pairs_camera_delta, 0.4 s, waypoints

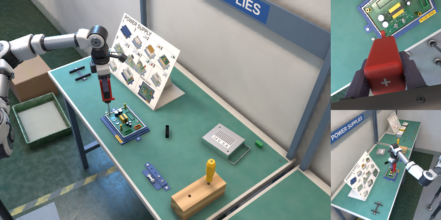R -243 -102 1385, 0 72 69, 24 67 -70, 42. Base. Camera 1094, 0 -72 -70

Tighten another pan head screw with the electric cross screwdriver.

position x=+1 y=+3 z=+4 rotation rx=+0.2 ry=-0.3 rz=-0.7 grip=-10 | base forward=+0 left=+0 turn_left=+0.0
